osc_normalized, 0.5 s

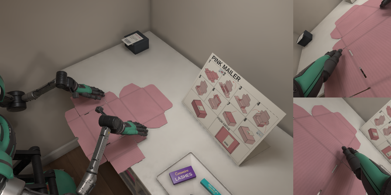R 559 -77 807, -17 -6 -98, 95 27 -18, 30, tips 56 104 75, 27 143 97, 4 154 101, -18 145 97, -40 121 88. L 449 215 803, -15 -3 -99, -96 -22 16, 30, tips 55 -104 74, 27 -144 96, 5 -153 100, -18 -145 97, -40 -122 87. Base. Camera 407 -716 1820, 25 61 -75, 91 -41 -2

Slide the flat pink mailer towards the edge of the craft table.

[0.136, 0.009, 0.001, -0.002, -0.009, 0.089, 0.39, 0.000, 0.000, 0.000, 0.000, 0.000, 0.000, -0.001, -0.004, 0.011, 0.000, 0.000, 0.000, 0.000, 0.000, 0.000, 0.000, 0.000, 0.000, 0.000, 0.000, 0.000, 0.44, 0.000, 0.000, 0.000, 0.000, 0.000, 0.000, -0.011, 0.002, 0.012, 0.000, 0.000, 0.000, 0.000, 0.000, 0.000, 0.000, 0.000, 0.000]
